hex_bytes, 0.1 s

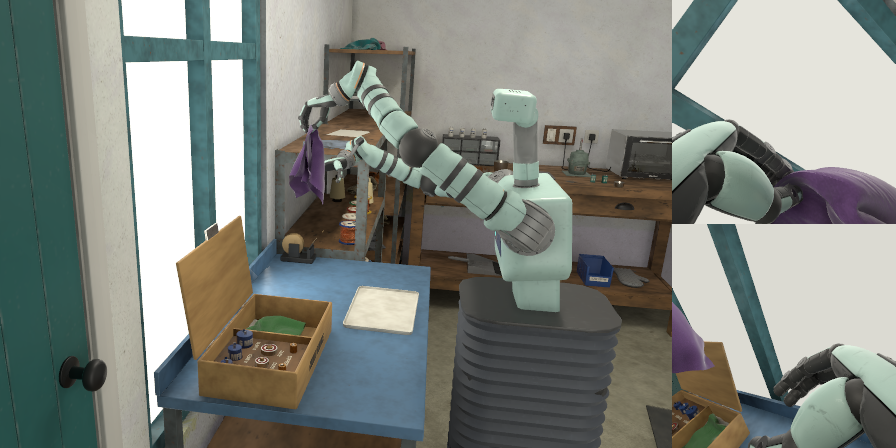R -9 396 1845, 1 50 -87, -100 -1 -1, 39, tips 13 13 104, 18 65 105, 4 65 105. L -65 210 1624, -28 96 2, 91 27 -32, 0, tips 12 -37 102, 16 -48 104, 4 -46 104. Base. Camera 758, 1 28 96, 100 -3 0

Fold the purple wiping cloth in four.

80280180780080080082B8008008008008008008008008007FE800804800800800FFF800800800800800800800800800800800800
